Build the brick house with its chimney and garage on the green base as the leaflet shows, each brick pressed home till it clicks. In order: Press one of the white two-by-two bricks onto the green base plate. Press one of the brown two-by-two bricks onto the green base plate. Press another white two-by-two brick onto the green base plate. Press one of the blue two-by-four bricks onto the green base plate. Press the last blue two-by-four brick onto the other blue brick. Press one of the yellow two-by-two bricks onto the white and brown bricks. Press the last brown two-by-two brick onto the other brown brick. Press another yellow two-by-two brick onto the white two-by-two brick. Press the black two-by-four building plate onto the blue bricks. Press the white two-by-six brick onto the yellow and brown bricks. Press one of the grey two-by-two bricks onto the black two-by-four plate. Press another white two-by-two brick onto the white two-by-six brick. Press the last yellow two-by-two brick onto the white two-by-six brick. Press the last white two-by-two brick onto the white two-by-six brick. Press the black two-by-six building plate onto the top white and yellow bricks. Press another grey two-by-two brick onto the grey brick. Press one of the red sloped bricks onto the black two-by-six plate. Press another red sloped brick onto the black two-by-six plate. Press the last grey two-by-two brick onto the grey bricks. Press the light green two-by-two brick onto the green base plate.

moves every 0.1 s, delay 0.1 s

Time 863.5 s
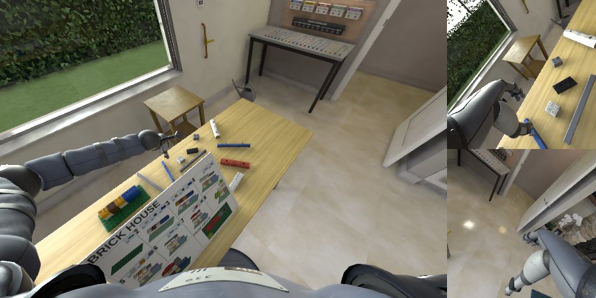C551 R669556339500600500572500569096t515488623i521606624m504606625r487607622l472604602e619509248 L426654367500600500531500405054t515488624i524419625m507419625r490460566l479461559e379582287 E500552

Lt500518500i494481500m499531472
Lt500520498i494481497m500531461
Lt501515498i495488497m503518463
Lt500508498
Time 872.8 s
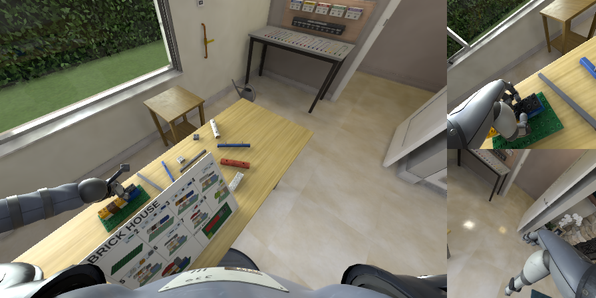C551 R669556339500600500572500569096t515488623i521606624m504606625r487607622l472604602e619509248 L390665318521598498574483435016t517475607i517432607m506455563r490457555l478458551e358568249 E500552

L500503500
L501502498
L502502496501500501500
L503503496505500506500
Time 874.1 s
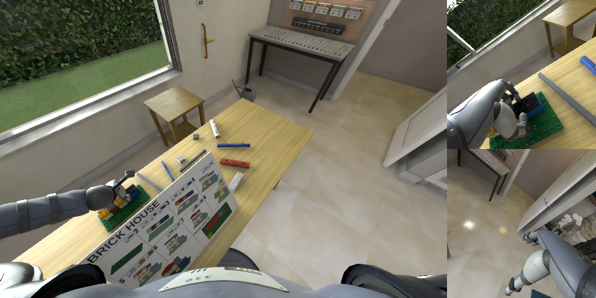C551 R669556339500600500572500569096t515488623i521606624m504606625r487607622l472604602e619509248 L391667318513599506575494434015t517474606i517432607m506455563r490457555l478458551e358570251 E500552

L500498500t500503500i500497500
L500496500t500505500i500496500
L501493500500500501500t499506500i499494500m500501503r500501502l500501501
L507491498497500507500m500501506r500504503l501503503
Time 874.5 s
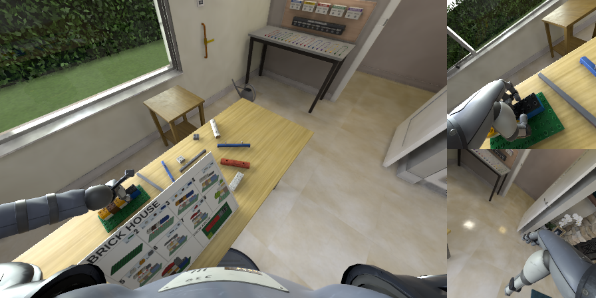C551 R669555339500600500572500569096t515488623i521606624m504606625r487607622l472604602e619509248 L391666318513599505575494434020t517477606i517430607m506455563r490457555l478458551e358570251 E500552

L514491495494500513500r500501505l501502505
L516496495496500510500m500500506r500501504
L514502495i500499501m500500506r500500507l500500502
L508506496m500501505r500501505l500499503
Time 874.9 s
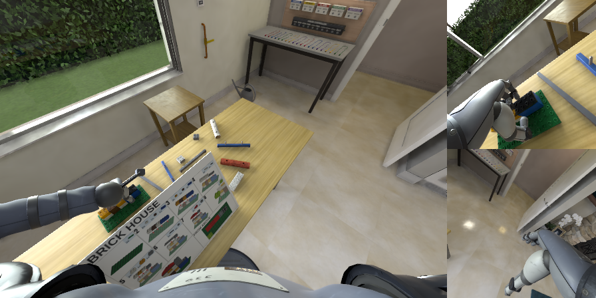C551 R669555339500600500572500569096t515488623i521606624m504606625r487607622l472604602e619509248 L395662316500600500575500434026t516482606i516425607m506456569r490459560l479461555e360573255 E500552

L503507498
L501508499m500500501r500500502l500500503
L501509499r500500501
L501511498
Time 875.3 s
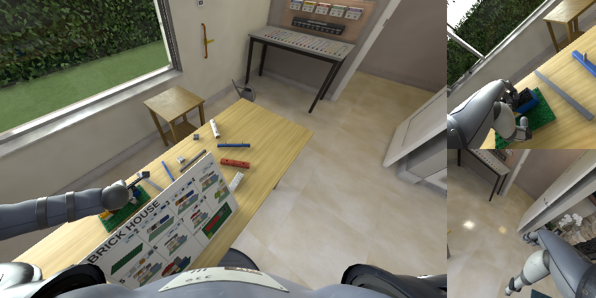C551 R669555339500600500572500569096t515488623i521606624m504606625r487607622l472604602e619509248 L397664316499600501575501434026t516482606i516424607m506457574r490460566l478460558e361576256 E500552

L501512497
L502514497
L502516496
L502515496i499501504
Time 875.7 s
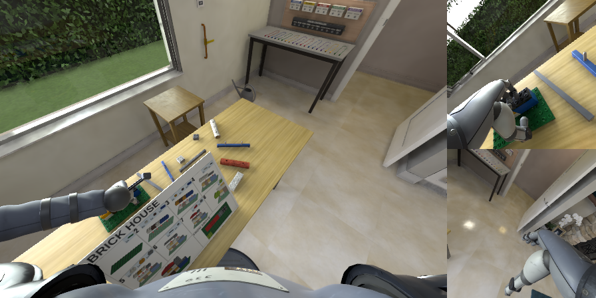C551 R669556339500600500572500569096t515488623i521606624m504606625r487607622l472604602e618509249 L397666316498600503575503434027t516482606i516424605m506456574r490460566l478461559e361577257 E500552

Li499502505
L502514496i499502506
Li499502506
Li499502506
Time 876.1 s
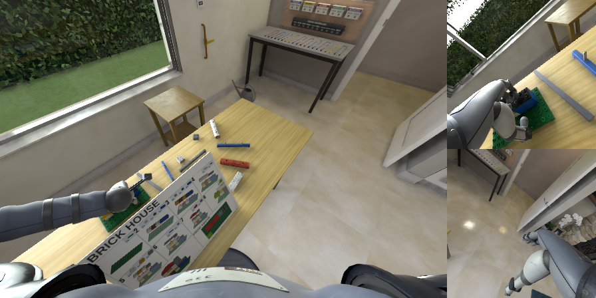C551 R669556339500600500572500569096t515488623i521606624m504606625r487607622l472604602e618509249 L397666316497600504575505435027t516482606i516424605m506456574r490460566l478461559e361578258 E500552

Li499502506
hold
Rr500499500 Li499503506
Ri501500500m501500500r500480501l501492504
Ri502500500m502500500r501448487l503463506
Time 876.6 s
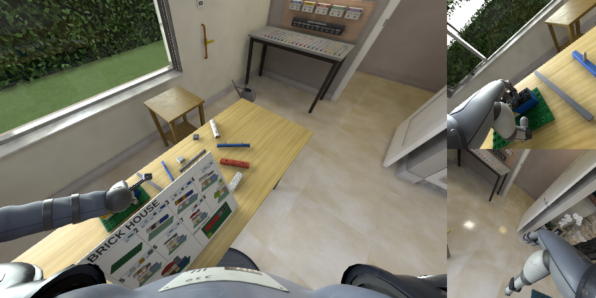C551 R669556339500600500572500569096t515488623i521606624m504606625r487606622l472604602e618509249 L397666316496600504575506435027t516482606i516424607m506456574r490460566l478461559e361578258 E500552

Ri502500500r502437457l507439486
Rr502458447l506446460
Rr502486461l505473456 Li499500505
Rr501499487l501496474 L502515495495501497500i499499505
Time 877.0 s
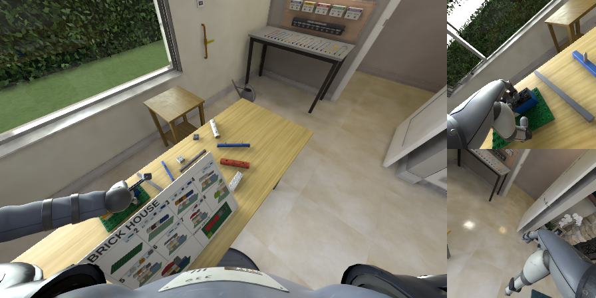C551 R669556339500600500572500569096t515488623i523606624m506606625r489541583l478543590e618509249 L397666316497600504576505435025t516482606i516426607m506456574r490460566l478461559e361578258 E500552

Rr500500498l500500491
Rr500500498 L502513496
Rr500500498l500500498 L501504497i499498505
Rr500500498l500500498 L499494498
